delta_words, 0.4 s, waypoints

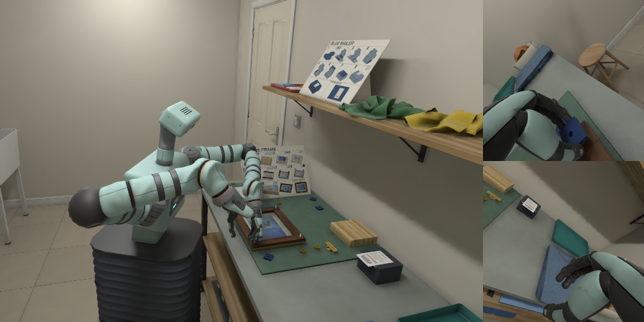R 26 482 773, 0 100 0, 99 0 -11, 33, tips 13 17 105, 20 62 105, 6 62 105. L 96 731 1159, 2 100 0, -30 1 95, 29, tips 12 -16 105, 20 -57 106, 5 -58 105. Base. Camera 1635, 2 33 95, 100 -5 0

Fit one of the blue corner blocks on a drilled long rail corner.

R right 0 close 1t500500499m500500500 L right 1 down 2 near 1 tipaway 0 close 15t501485497i499508498m500507498
